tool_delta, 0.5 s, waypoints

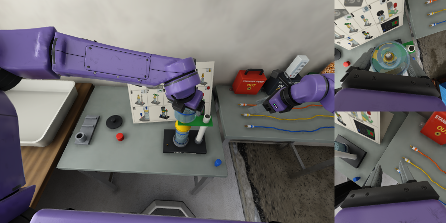R 370 485 384, -29 88 37, 76 -2 65, 48. L 68 408 324, 20 92 34, 86 0 -50, 86. Base. Head 3 53. Camera 689, 0 80 60, 100 0 0

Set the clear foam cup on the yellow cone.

R500500500 L494500513500500500494 B500500500
